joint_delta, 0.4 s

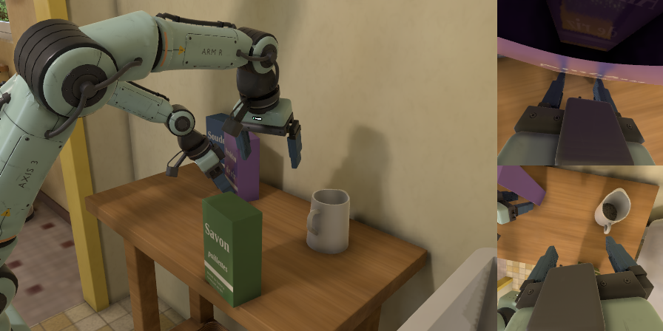R joints -13 11 -10 78 -11 61 -21, 447 -238 993, 35 13 -93, 35 -94 0, 94. L joints -26 43 -13 74 -15 31 0, 548 15 809, 46 -19 -87, -37 -93 0, 56. Torso joints 213. Camera -137 -774 1291, 65 66 -37, 72 -70 0

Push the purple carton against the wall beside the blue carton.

R500501500499501500499500 L425651383273509601728500
